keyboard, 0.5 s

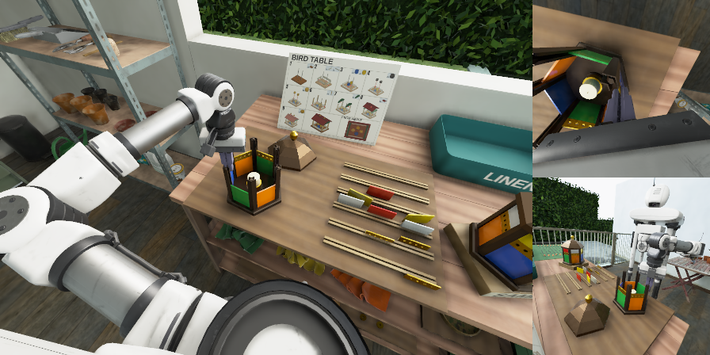R -111 445 434, 0 100 0, -100 0 0, 2. Base. Camera 576, 0 75 66, 100 0 0

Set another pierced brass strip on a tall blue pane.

> f6 z18
